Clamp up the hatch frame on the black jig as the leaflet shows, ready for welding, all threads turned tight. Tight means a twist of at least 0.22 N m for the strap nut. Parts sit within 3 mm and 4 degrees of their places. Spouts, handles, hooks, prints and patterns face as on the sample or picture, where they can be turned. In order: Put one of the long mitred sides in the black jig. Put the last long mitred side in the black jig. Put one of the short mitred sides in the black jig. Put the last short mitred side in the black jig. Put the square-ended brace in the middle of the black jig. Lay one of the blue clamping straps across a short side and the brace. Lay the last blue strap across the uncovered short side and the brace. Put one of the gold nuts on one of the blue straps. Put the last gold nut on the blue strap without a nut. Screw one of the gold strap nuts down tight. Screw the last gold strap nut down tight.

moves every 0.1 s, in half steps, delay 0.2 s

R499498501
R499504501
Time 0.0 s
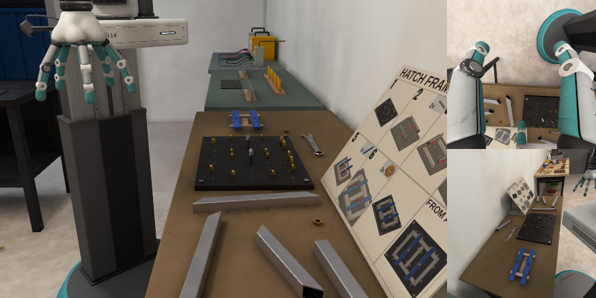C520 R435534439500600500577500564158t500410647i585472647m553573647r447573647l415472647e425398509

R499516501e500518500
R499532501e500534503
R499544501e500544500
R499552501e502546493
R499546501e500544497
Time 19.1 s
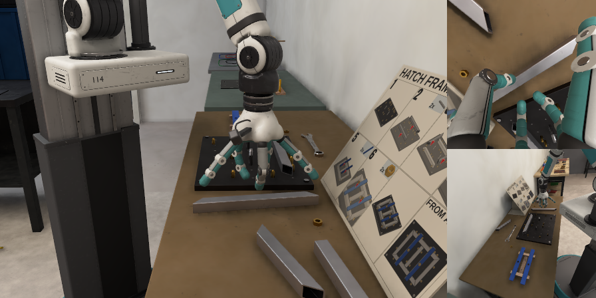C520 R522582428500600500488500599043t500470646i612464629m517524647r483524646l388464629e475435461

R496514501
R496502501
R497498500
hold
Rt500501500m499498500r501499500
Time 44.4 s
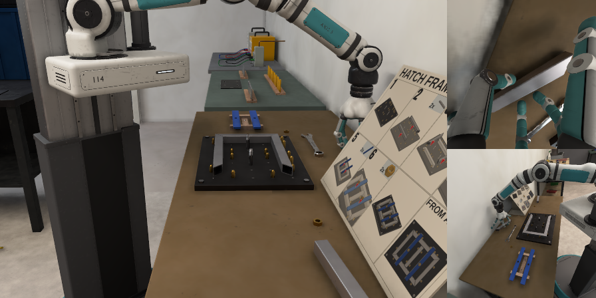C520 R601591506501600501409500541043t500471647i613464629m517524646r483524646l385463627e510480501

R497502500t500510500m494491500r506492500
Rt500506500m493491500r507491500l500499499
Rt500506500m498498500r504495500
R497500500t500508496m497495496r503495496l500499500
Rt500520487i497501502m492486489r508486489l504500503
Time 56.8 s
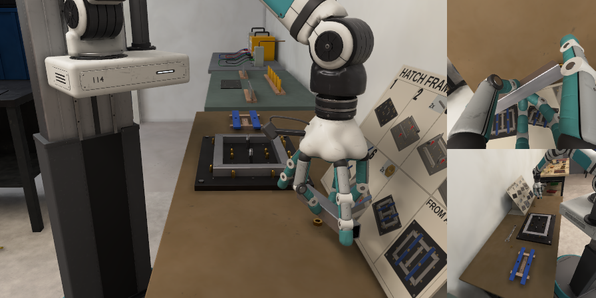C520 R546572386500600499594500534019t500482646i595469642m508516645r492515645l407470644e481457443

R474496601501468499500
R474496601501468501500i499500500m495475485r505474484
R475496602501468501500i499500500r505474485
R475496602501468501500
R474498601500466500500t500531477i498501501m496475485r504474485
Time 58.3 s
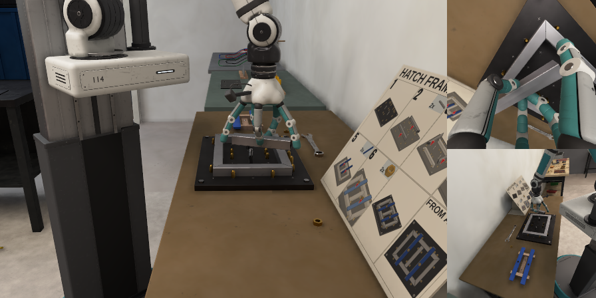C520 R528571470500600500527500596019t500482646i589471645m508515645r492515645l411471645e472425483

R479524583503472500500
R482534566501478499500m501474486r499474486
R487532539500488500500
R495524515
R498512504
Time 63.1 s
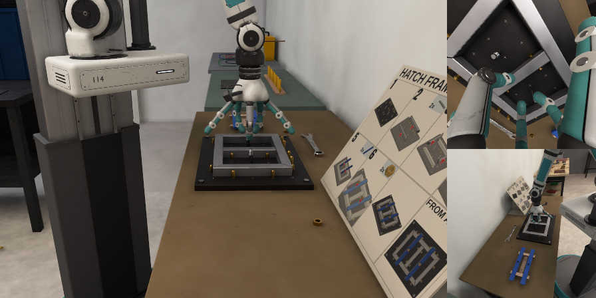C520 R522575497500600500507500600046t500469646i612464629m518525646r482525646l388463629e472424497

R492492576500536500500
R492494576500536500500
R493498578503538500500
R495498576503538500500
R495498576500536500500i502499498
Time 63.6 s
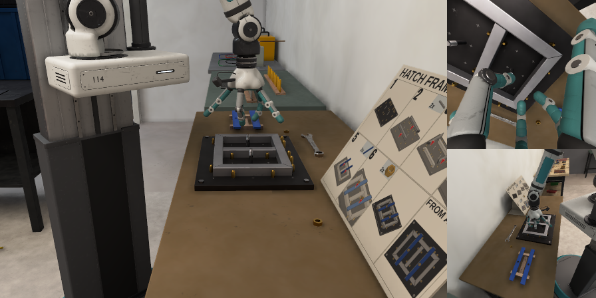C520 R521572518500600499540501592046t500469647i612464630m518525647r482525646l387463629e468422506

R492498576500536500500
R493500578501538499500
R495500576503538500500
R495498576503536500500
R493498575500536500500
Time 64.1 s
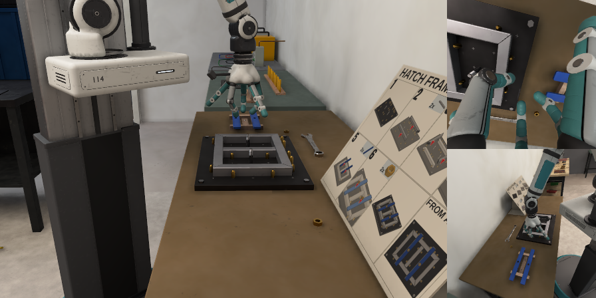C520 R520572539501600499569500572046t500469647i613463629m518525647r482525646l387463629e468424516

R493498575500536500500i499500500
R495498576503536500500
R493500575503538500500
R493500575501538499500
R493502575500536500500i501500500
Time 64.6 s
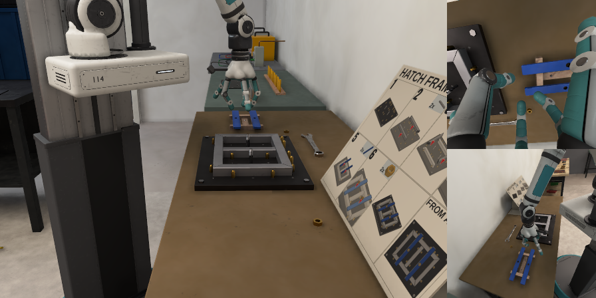C520 R518572561500600499590500544046t500469647i612464630m518525647r482525646l387463629e468427526

R493502575500536500500i500500501
R495508571501534501500i500500501
R497512564503532500500
R497518544501522499500
R496518525501510499500i501500499
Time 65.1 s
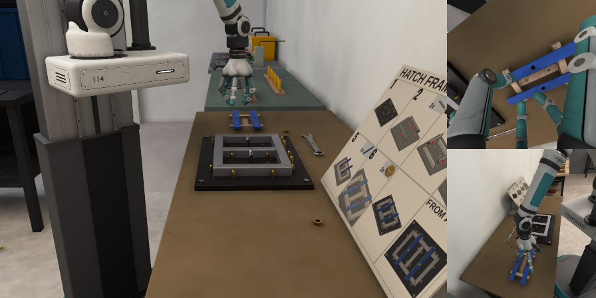C520 R517573582500600499599500511046t500469647i613463629m518525647r482525646l387463629e468433537

hold
R500502500
R500500497500500500500
hold
hold
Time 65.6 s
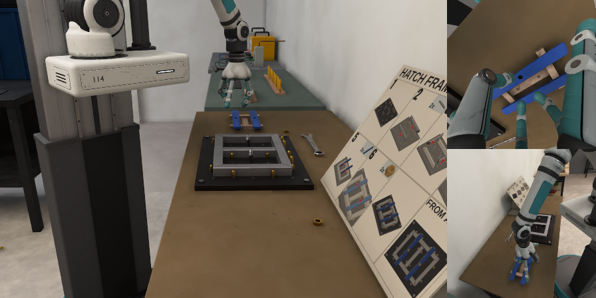C520 R517577589500600500600500500046t500469647i611464631m518525647r482525646l387463629e469437541

R497498497
hold
R499504499
R499516499
R499534499
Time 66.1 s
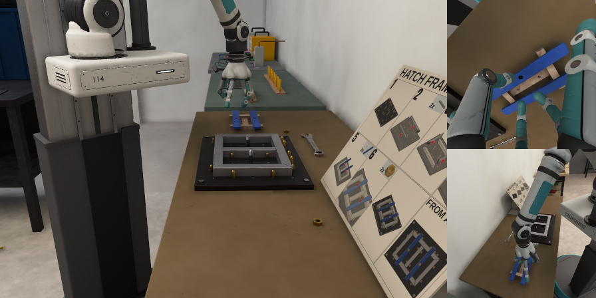C520 R517577589500600499600500500046t500469647i611464631m518525647r482525646l387463629e469437541

R499552496
R499554496
R500542497
R499522499
R499508499
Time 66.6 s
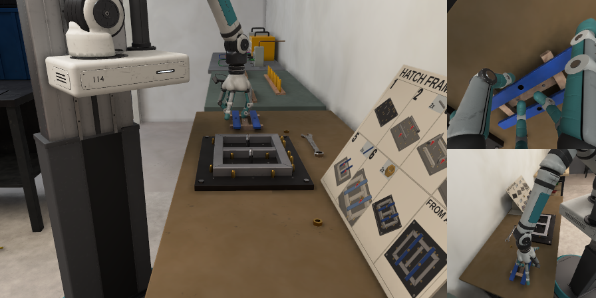C520 R517588588500600499600500500046t500469647i611464631m518525647r482525646l387463629e473443545

hold
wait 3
R499498496
R500498494
hold
hold
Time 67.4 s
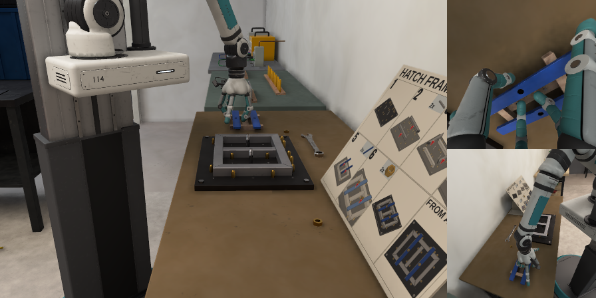C520 R517590588500600499600500500046t500469647i611464631m518525647r482525646l387463629e474445546

hold
R499500499t500504500m498497500r502498501
R499502499t500508500m496494500r504495501
R499502499t500511500m494491500r506492500
R499502499t500511500m493490500r507491500
Rt500506499m496495499r504495499
Rt500507496m497495497r503495497
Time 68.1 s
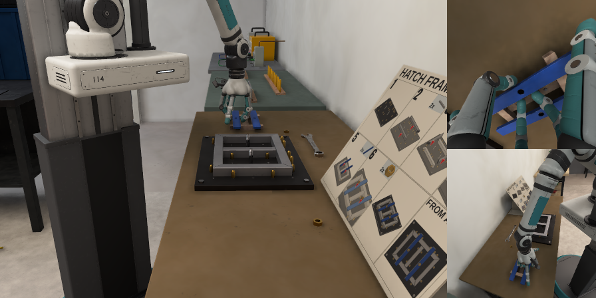C520 R517591588500600499600500500034t500476647i611464631m515521647r485521647l387463629e474445546

Rt500519488i499500501m491486490r509486490l503501502
Rt500528481i496501504m486478484r514479484l506502505
Rt500531478i493502506m485476482r515476482l506502505
R500494497t500531477i493502506m487475482r512476483l506502505
R500486497i493502505m490475483r509475484l506502505
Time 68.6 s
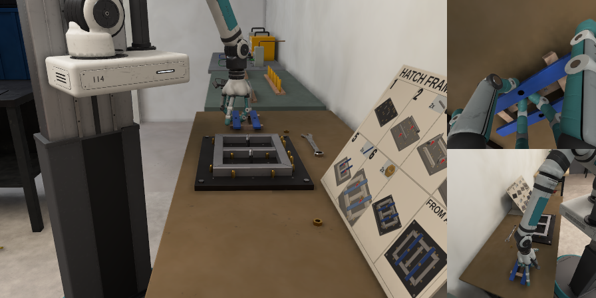C520 R517591588500600499600500500024t500480646i610464632m510518646r491518646l390464632e474445547

R499472499m491475484l506502505
R499448499i497501502r508475484l506502504
R500426494i495502503m492475483r507475484l506502504
R502424473500488500500i494502504m493474483l505502503
R502434449500476500500r506474484l505502503
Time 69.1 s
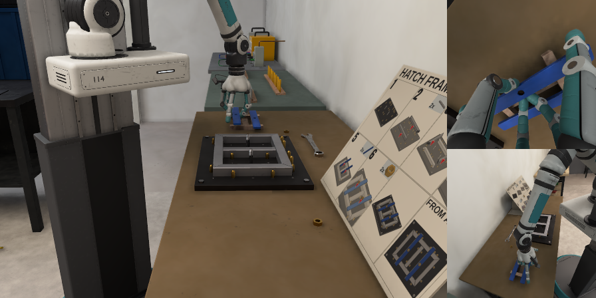C520 R517586588500600499600500500022t500480646i601467639m508517645r493517645l399467639e472442545

R504454431500470500500i496501502m494474484l505502503
R504470419500466500500
R504482411499464501500
R504488408500464500500i498501501m495474484r505474485l502501501
R503494410500464500500
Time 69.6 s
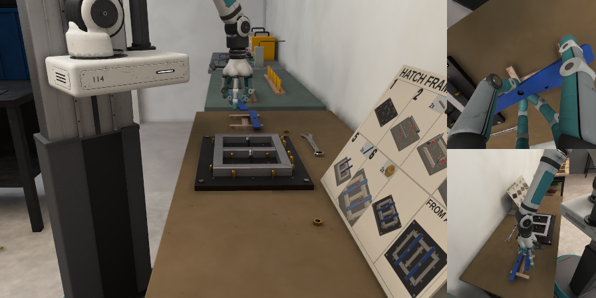C520 R517572574501600500598499522022t500480646i594469643m508517645r492517645l406470643e467430533

R503496410499464501500t500532477i497501501m496474485r504474485
R504496411499464501500l502500501
R504496411500464500500i498501501m497474485r503474486
R504496411499464499500
R501496411499464499500
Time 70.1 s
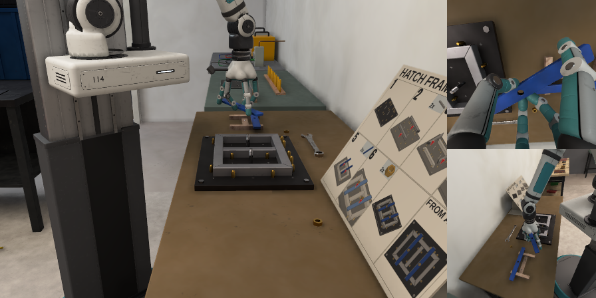C520 R519571550500600500585500553022t500480646i590471645m508516645r492516645l408471644e467425520

R501496411500466500500t500532476i499500500m498473485r502474485
R503496410500466500500
R504496411499464499500m499473486r501474486
R501496411497464500500
R503496412497464500500
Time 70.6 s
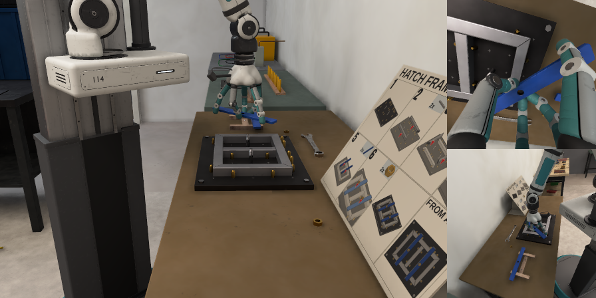C520 R520571525500600501562499578022t500480646i589471645m509516645r491516645l410470645e467422509

R503496412499464499500t500533476m500474486r499474487
R501496411500464500500
R501498411499464501500
R504502411497464500500
R503508415499464499500m501473486r498474487
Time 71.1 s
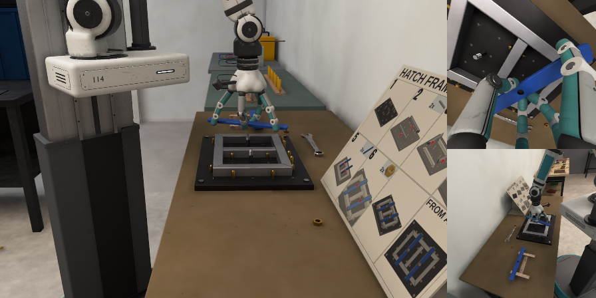C520 R521571501500600501533499595022t500479646i589471645m509516645r491516645l410470645e468421498

R501518428499468499500
R500524445499474499500t500533475m502473486r497474487
R500524467
R500518486
R497508497499498501500m503473486r496474487
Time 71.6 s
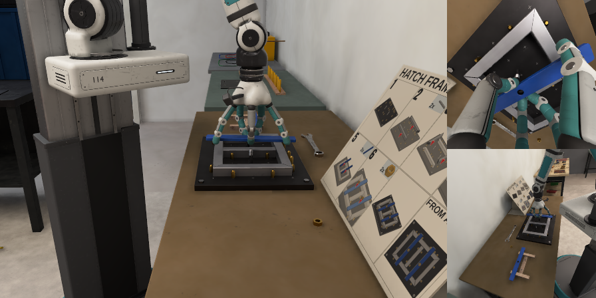C520 R522576480500600501502499600022t500479646i589471645m509516645r491516645l410470645e472424488

hold
hold
Rt500534475m504474487r496474488
hold
hold
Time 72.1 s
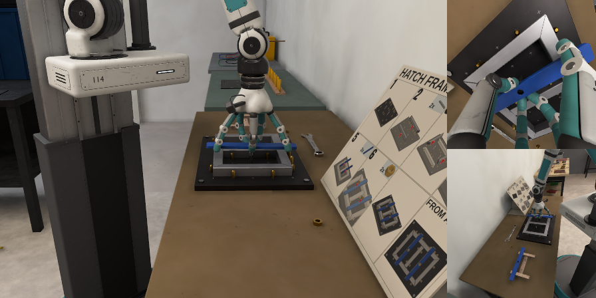C520 R523579478500600500500500600022t500479647i589471645m510515645r490515645l410470645e475426486

R496496501
Rm505474487r496474487
hold
R499494501
hold
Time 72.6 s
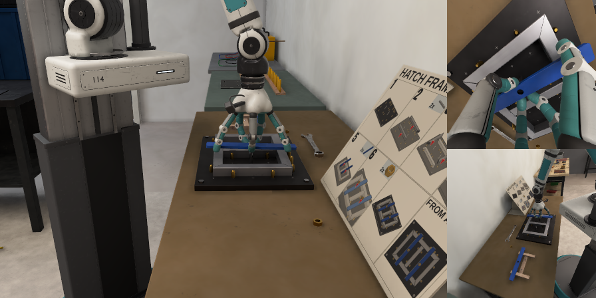C520 R523579478500600500500500600023t500479647i589471645m510515645r489515646l410470645e475426487

Rt500534474i514496491r495474487l490497493
Ri516495490l488496492
Ri516495490l488496492
Ri513496490m504474487l487496490
Rr497475487l489497491
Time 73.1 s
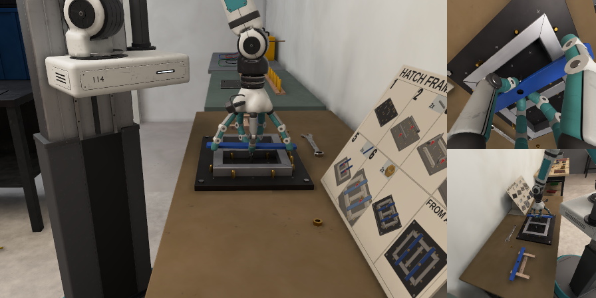C520 R523579478500600500500500600023t500478647i598468639m511515645r489515646l403468641e475426487

hold
Rm503474487
hold
hold
hold
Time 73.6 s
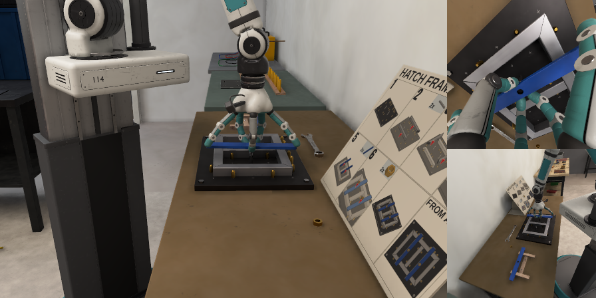C520 R523579478500600500500500600023t500478647i611464630m511515646r488515646l389464630e475426487

R496496501
R496498501
R497502503
R499504501
R497504500
R497502500
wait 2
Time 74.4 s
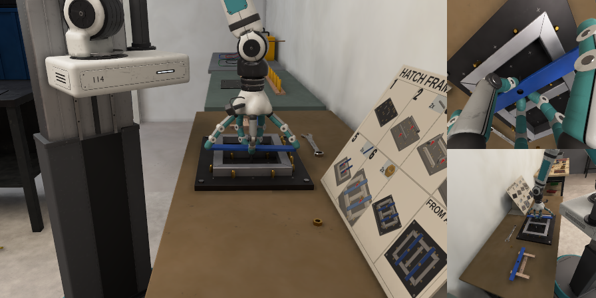C520 R523581478500600500500500600023t500478647i611464630m511515645r488515646l389464630e476427487

hold
R497502500
R497506500
R497510500
R497510500
R497510500
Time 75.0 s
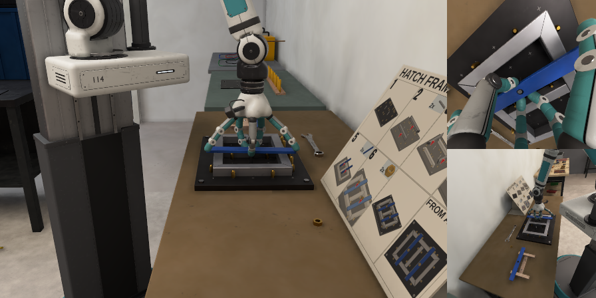C520 R522582478500600500500500600023t500478647i611464630m511515645r488515646l389464630e477428486

R499506499
R497502500
hold
hold
R497498500t500519489m501486494r499487494
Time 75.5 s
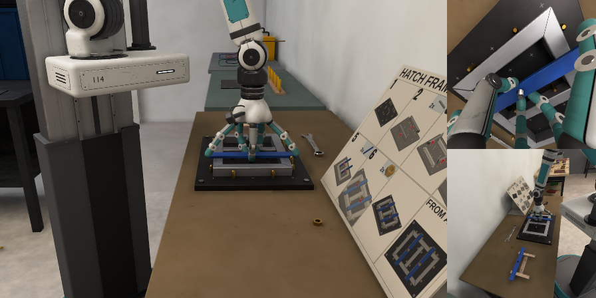C520 R523585478500600500500500600023t500478647i611464630m511515646r488515645l389464630e480430486

R497496500t500499500m500499500r500499500
R497494500m501500500r499500500
R497494500m501501500r499501500
R497492500t500501499
R497488500t500500499m501501499r499501499
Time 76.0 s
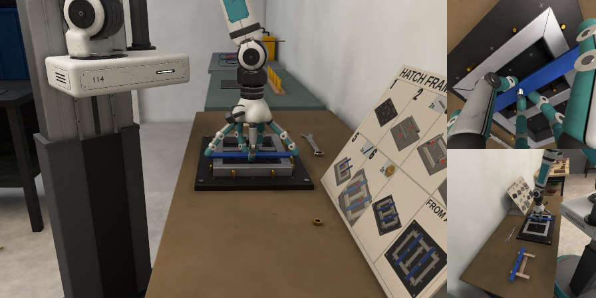C520 R523585478500600500500500600026t500475647i611464630m511516646r488516646l389464630e480430486

R497478500t500496499m504504500r496504500
R497468503t500492499m506508500r494508500
R500458514501506499500t500494500i500500501r495507501
R500454530500512500500m503505501r497505501l499499500
R503460552500522500500i500500501
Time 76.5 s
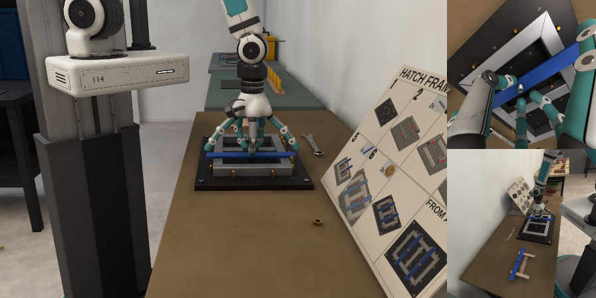C520 R523581478500600500500500600036t500472646i611464630m515520646r485520646l389464630e476427487

R505472575500532500500i501499499
R507484587500536500500
R508492588500536500500
R507494587501536499500
R506496585501536499500
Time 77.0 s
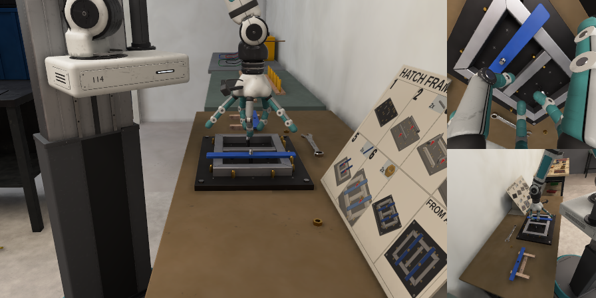C520 R524572494500600500523500597046t500468647i612463630m518525647r482525646l387463629e470423495

R507498587500536500500
R508500588501536501500
R506500588503536500500
R507498587501536499500
R507498587501536499500
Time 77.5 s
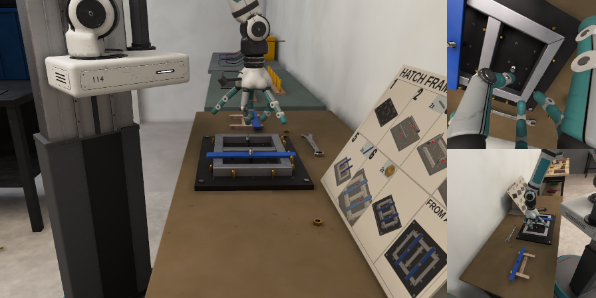C520 R527572518500600499555501584046t500468647i613463629m518525647r482525646l388463629e471424507

R507498587501536499500
R507498587503536500500
R507498587501536501500
R510498587500536500500
R507498587501536499500
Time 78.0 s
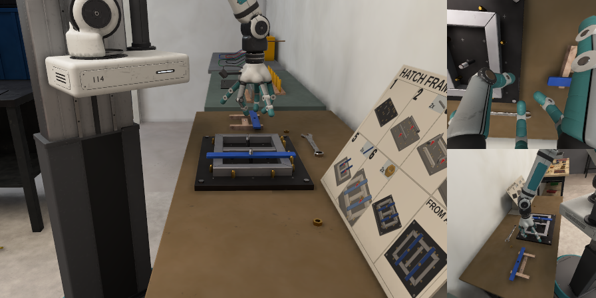C520 R529572543500600499580500560046t500468647i613463629m518525647r482525646l388463629e473427518

R507498587501536499500
R509498585501536499500
R509502585503536500500
R509504585503536500500
R507508581500534500500
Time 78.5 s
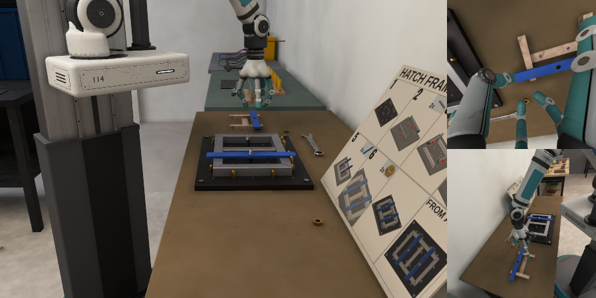C520 R532572567501600499595500530046t500468647i613463629m518525647r482525646l388463629e474433529

R505512572500532500500
R503518550501522499500
R502518526501510499500
R500510508
hold
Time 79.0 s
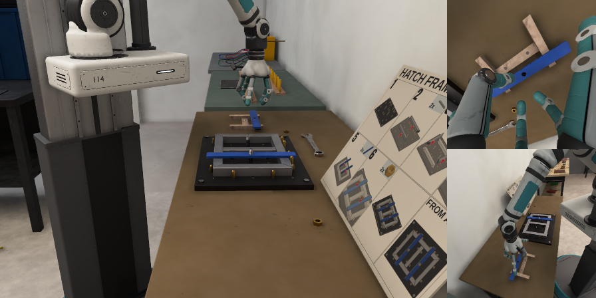C520 R534575587500600499600500500046t500468647i613463629m518525647r482525646l388463629e476442540

hold
hold
hold
R500500497
R500500494
hold
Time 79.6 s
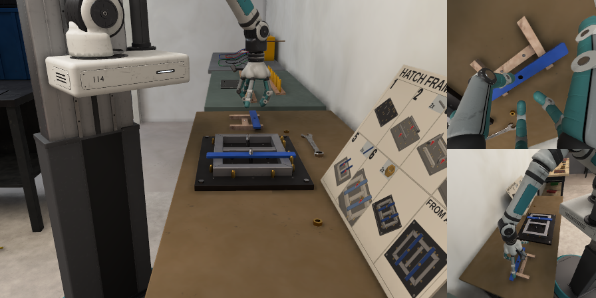C520 R534576589500600499600500499046t500468647i613463629m518525647r482525646l388463629e477443541

hold
hold
R499510499
R499524499
R499544499
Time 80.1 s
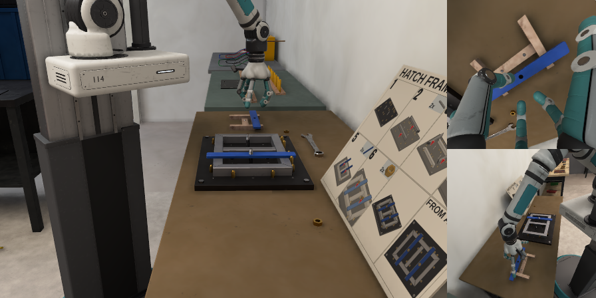C520 R534577588500600499600500499046t500468647i613463629m518525647r482525646l388463629e477443541

R499556499
R499550499
R499532499
R497514497
hold
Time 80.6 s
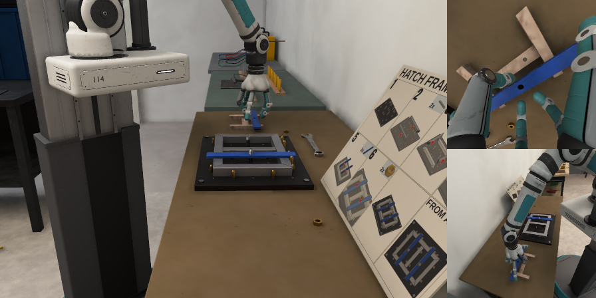C520 R534588588500600499600500499046t500468647i613463629m518525647r482525646l388463629e481450544

hold
R500500497t500502500m499498500r501499500
R500502497t500505500m497496500r503496500
R499502499t500508500m495493500r505493500
Rt500510500m494491500r506492500
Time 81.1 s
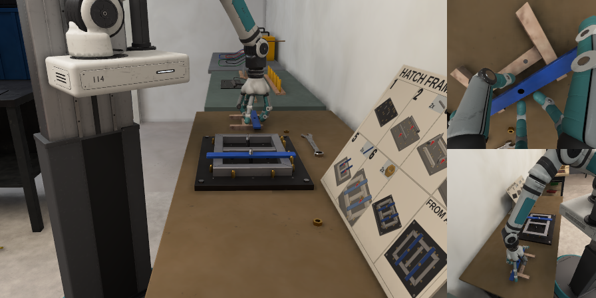C520 R534591588500600499600500500044t500469647i613463629m518524647r482524646l388463629e481451545

R499500499t500511500m495494500r506492500
Rt500505500m499499500r501500500
Rt500506496i499501501m496494496r503495497
Rt500518488i496502504m490484490r509485490l504502503
Rt500528480i494502505m485476482r515477483l506502505
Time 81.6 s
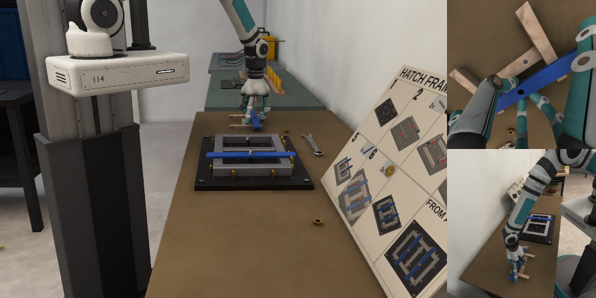C520 R534591588500600499600500500028t500479648i613463629m513519648r488519648l388463629e482452545

R499494499t500530478i494502505m484475481r515476481l506502505
R499486499t500530478i494502505m487475482r512476483l506502505
R499472499t500531478i494502505m490476484r509476485l506502505
R499448499i494502504m491475484r508476485l506502504
R499426496500502500500i494502504m492475484l506502504
